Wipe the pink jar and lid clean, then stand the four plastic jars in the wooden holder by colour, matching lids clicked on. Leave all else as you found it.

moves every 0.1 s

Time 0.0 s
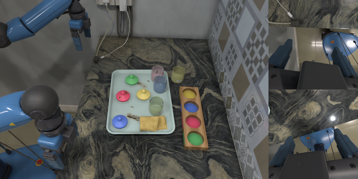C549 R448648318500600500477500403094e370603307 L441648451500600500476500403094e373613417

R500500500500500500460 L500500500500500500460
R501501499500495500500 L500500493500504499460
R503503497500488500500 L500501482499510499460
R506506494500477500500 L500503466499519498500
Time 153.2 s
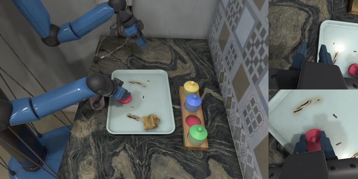C549 R489682402539579548577500437032e393635342 L512655453550587496491500400032e409634445

R500499500
hold
hold
hold
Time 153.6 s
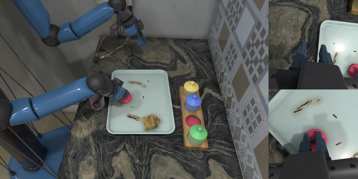C549 R489682402539579548577500437016e393635342 L512655453550587496491500400032e409634445

hold
hold
hold
R500494500
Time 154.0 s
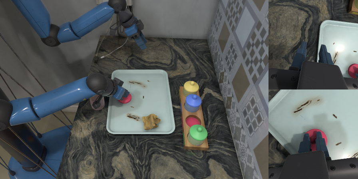C549 R489681402539579548577500437016e393635342 L512655453550587496491500400032e409634445

R499487498
R493481489
R485476478500499500500
R478475466500497500500
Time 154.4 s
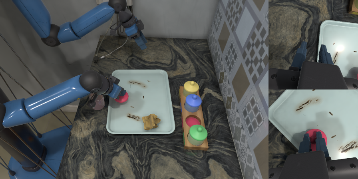C549 R484672395538579548578500438016e389635339 L512655453550587496491500400032e409634445

R473477457500496500500
R471479456500497501500
R473481459500497501500
R480486469500497500500
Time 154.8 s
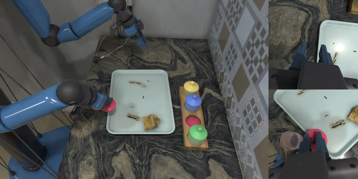C549 R472663377536579550581501442016e376636335 L512655453550587496491500400032e409634445

R488491481
R495495491
hold
R500500500
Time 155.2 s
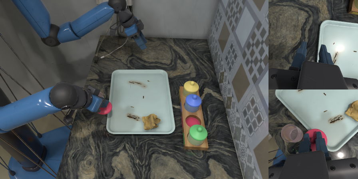C549 R470661373535579550582500442016e373636335 L512655453550587496491500400032e409634445

hold
R499500501
R497501504
R494501510
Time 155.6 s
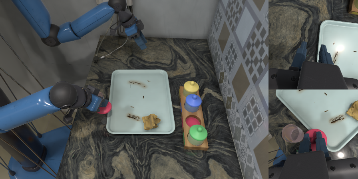C549 R469662375535579550582500442016e372636334 L512655453550587496491500400032e409634445

R488501520
R483503529
R481503533
R482502531
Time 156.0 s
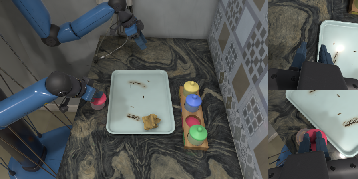C549 R462663387535579550582500442016e369636332 L512655453550587496491500400032e409634445

R486502523
R492502514
R497502506
R499504501
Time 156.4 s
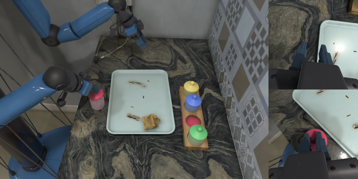C549 R459664393535579550582500442016e368635330 L512655453550587496491500400032e409634445

R500506500
R500508500
R500510500
R499511500
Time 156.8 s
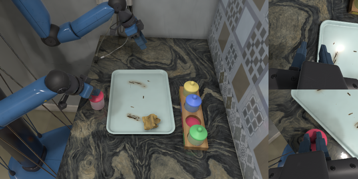C549 R459668393535579551582500442016e367635330 L512655453550587496491500400032e409634445

R500512500
R499514499
R499514499
hold
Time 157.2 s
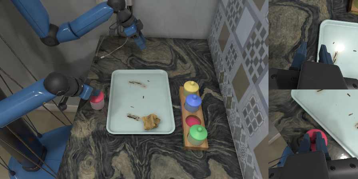C549 R459668393537577552582500442016e366635330 L511654453550587496491500400032e409633445

hold
R499508499
R499501499
R501489499
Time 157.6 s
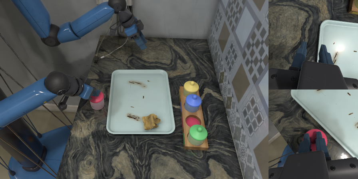C549 R459668393535579551582500442016e366635330 L512655453550587496491500400032e409634445

R505476499499501501500
R520472495499505501500
R537476491499508501500
R549482488499511501500
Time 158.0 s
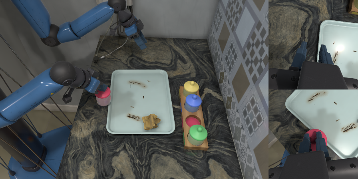C549 R471657390539580547576501435016e376636334 L512654453550587496491500400032e410634445

R556488486499513501500
R559493485499513501500
R559495485499513501500
R558496484499514500500
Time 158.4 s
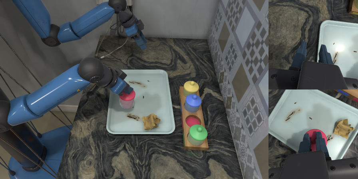C549 R497654383545581537562502421016e395634340 L512655453550587496491500400032e409634445

R557497485499514499500
R558499485499513499500
R558500485499513499500
R559502485500514499500
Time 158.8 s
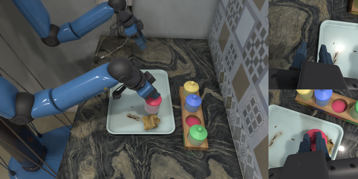C549 R523654375552581526544500410016e414628343 L512655453550587496491500400032e409634445

R558503485500514499500
R558504485500513498500
R557505485500513498500
R554504486501512498500
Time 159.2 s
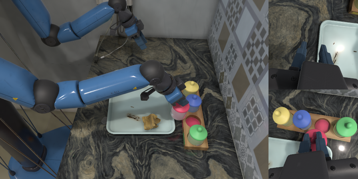C549 R549656368558580516525501403016e434617345 L512655453550587496491500400032e409634445

R550504487501511498500
R534506491500508498500
R515507497500504498500
R503505500
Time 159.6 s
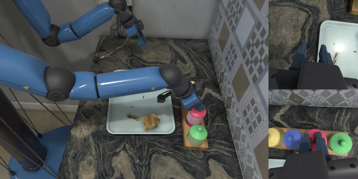C549 R561659365561579510516501401016e447605346 L512655453550587496491500400032e409634445

hold
hold
R499501500
hold
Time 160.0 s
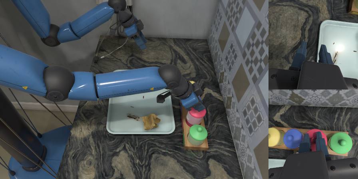C549 R561659365561579510516501401016e446605346 L512655453550587496491500400032e409634445

hold
R500500501
R500500501
hold
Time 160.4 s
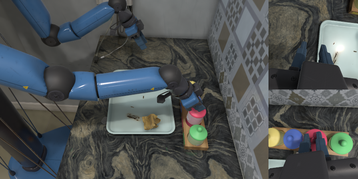C549 R561659365561579510516501401016e447605346 L512655453550587496491500400032e409634445

hold
R501502500
R501504500
R500508500500500499500
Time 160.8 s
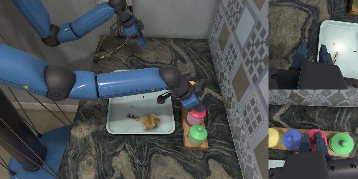C549 R561660365561578511516501401016e447604346 L512655453550587496491500400032e409634445

R500511500
R500512500
R499512500
R499509500
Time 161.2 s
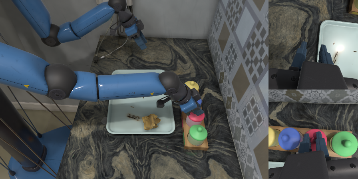C549 R561666365561578510516501401016e448603346 L512655453550587496491500400032e409634445

R500505500
R500502500
hold
hold
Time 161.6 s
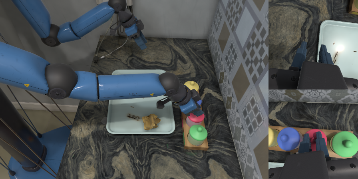C549 R561667365562578510516501401016e448603346 L512655453550587496491500400032e409634445

hold
hold
R499501500
hold
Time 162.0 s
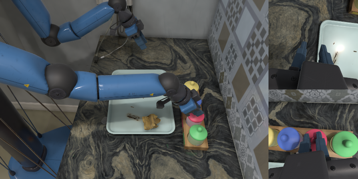C549 R561667365562578510516501401016e448603346 L512655453550587496491500400032e409634445

hold
R499501500500500500529
hold
hold
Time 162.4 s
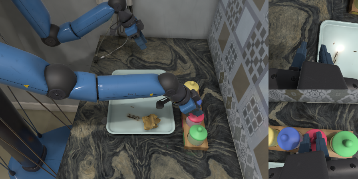C549 R561667365562578510516500401016e448603346 L512655453550587496491500400032e409634445

hold
hold
hold
hold
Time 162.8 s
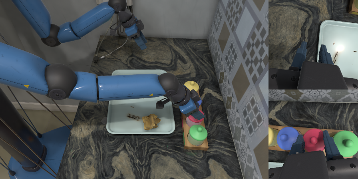C549 R561667365562578510516501401045e448603346 L512655453550587496491500400032e409634445

hold
hold
R500499500
R498496499
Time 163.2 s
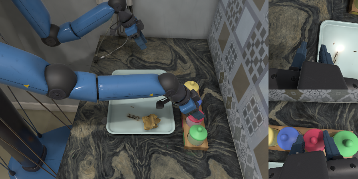C549 R561667365562578510516501401045e448603346 L512655453550587496491500400032e409634445

R495491499
R489484498
R482474497
R475463495
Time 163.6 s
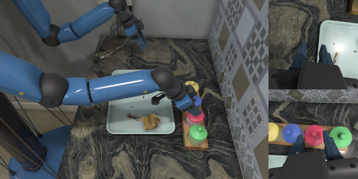C549 R555658364562578510516501401045e441611345 L512655453550587496491500400032e409634445

R471454495
R473457495
R480469496
R489483498
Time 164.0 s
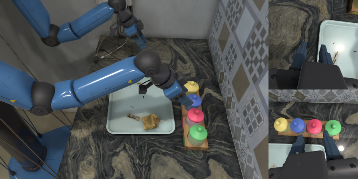C549 R544641362562578510516500401045e432618344 L512655453550587496491500400032e409634445

hold
R500499500
hold
hold
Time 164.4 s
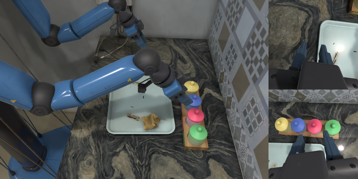C549 R544641362562578510516501401045e432618344 L512655453550587496491500400032e409634445

hold
hold
R500499500
hold
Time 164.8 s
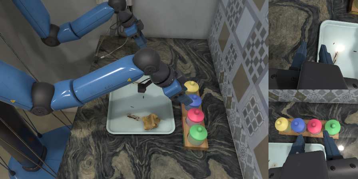C549 R544640362562578510516501401045e432618344 L512655453550587496491500400032e409634445

hold
hold
hold
hold
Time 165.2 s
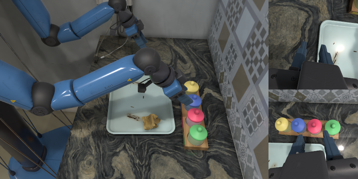C549 R544640362562578510516501401045e432618344 L512655453550587496491500400032e409634445

hold
hold
hold
hold
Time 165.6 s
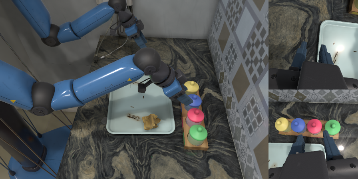C549 R544640362562578510516501401045e432618344 L512655453550587496491500400032e409634445

hold
hold
hold
hold
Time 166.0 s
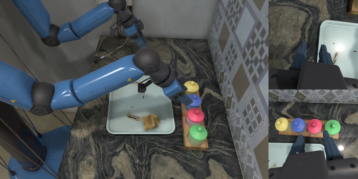C549 R544640362562578510516501401045e432618344 L512655453550587496491500400032e409634445

hold
hold
hold
hold
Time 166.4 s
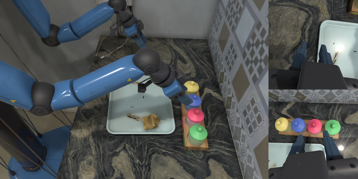C549 R544640362562578510516501401045e432618344 L512655453550587496491500400032e409634445

done
